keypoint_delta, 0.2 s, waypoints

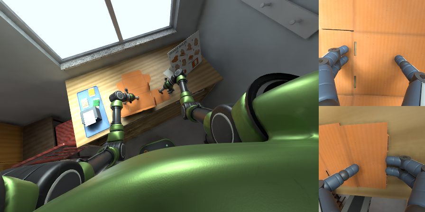R 54 861 521, -19 98 -7, 92 20 34, 48, tips 0 -33 129, 12 33 130, -12 33 130. L -249 846 433, -13 95 28, 95 3 31, 96, tips 0 57 145, 12 -55 147, -12 -57 146. Base. Camera 1647, 0 91 41, 100 0 0

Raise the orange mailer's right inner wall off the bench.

R495495498503500501494499498t500500500i500499500m500499500 L502509499492503494500499499t500499501i500500500m500502501 B500500500
